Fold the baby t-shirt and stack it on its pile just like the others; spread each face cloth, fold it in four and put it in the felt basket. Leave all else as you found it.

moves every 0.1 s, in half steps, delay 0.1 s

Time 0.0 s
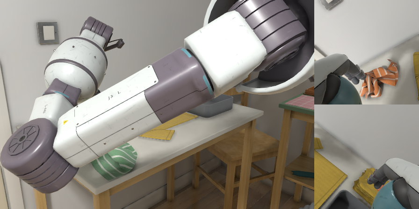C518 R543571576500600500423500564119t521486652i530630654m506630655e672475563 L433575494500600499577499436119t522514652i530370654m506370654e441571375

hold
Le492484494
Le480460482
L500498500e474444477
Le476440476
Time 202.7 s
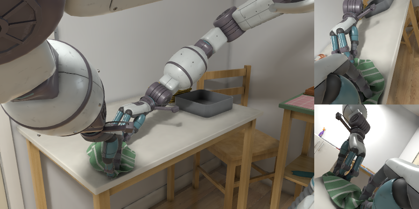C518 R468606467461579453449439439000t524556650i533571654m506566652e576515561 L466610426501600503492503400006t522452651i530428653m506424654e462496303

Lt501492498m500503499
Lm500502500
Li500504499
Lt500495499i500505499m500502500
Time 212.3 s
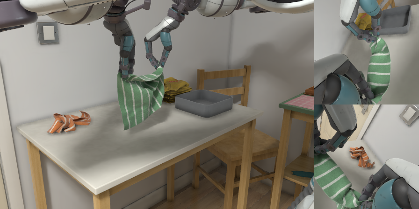C518 R503548513515599495405516529000t524557650i533571654m506566652e615488577 L474549475498597475495475403000t522447650i531431654m506436653e438495356

R529488529498514490500 L521488538498496500500
R529490529498516492500 L519488538496496500500
R529492527498514492500e526484502 L519490538496496500500
R529492527498514492500 L519492536498496500500t504471486
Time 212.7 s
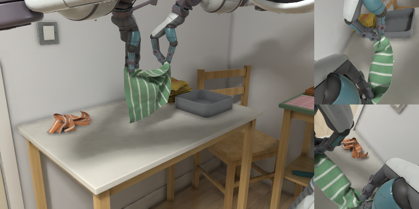C518 R510546519520598491410522538000t524557650i533571654m506566652e621485578 L478546482500596473498473404000t522447650i531431654m506436653e436496367

R526492525498512494500 L517492532498496500500
R524492522498510494500 L517494528
R522492520498510494500 L514494526498498500500i497523490
R516494518498510496500 L512494524
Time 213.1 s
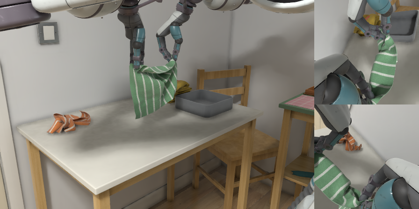C518 R516544524524596487415527545000t524557650i533571654m506566652e626483578 L482545489500596471500471404000t522447650i532431654m506436653e436496376

R514496516498508496500 L508496520498498500500t504471486m500509495
R510498512 L508496514500498500500i490517492m500510495
R506498506500502498500 L506498508500498500500i489517492
R504498502 Lt503472486
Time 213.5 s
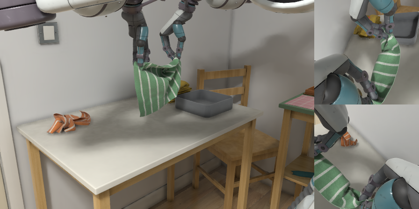C518 R518543527525596485418529549000t524557649i533571654m506566652e629483578 L483544493501595470502470405000t522444650i538435653m505436653e436496381

L500500500i493521490
Li498524488m502512494
Li500525488
Lt507472486
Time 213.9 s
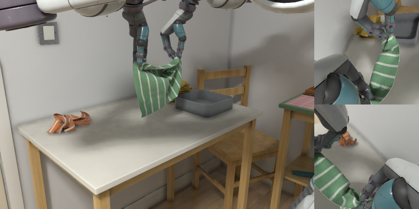C518 R519543527525596485418529549000t524557649i533571654m506566652e629483578 L484544493501595470502470405000t519444650i531432654m505433655e436496381

hold
hold
hold
hold
